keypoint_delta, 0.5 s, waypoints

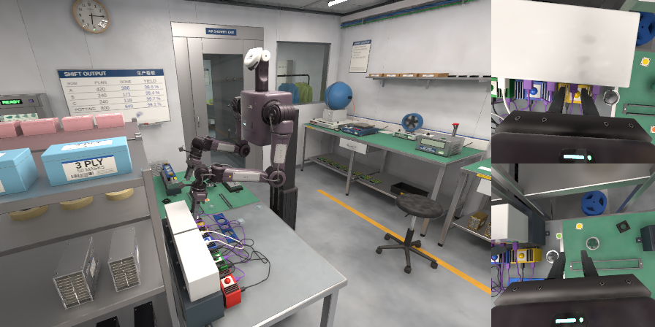R -345 557 1220, -37 89 -28, -46 8 89, 30. L -263 632 976, -24 96 -11, -43 0 90, 30. Base. Camera 790, -1 36 93, 100 2 0

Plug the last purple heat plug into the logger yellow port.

R500500500 L568456472476498517493492459 B500500500
